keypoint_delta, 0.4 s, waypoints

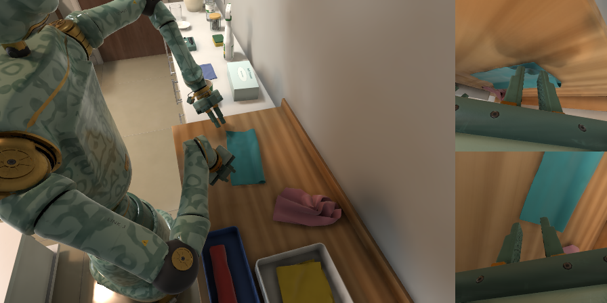R -4 701 491, 38 88 28, 62 -46 63, 28. L -38 723 760, 48 75 -45, 68 1 74, 20. Base. Camera 767, -1 77 64, 100 1 0

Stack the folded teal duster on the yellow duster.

R533490537477508479468516503 L501499500498502500498502500 B500500500
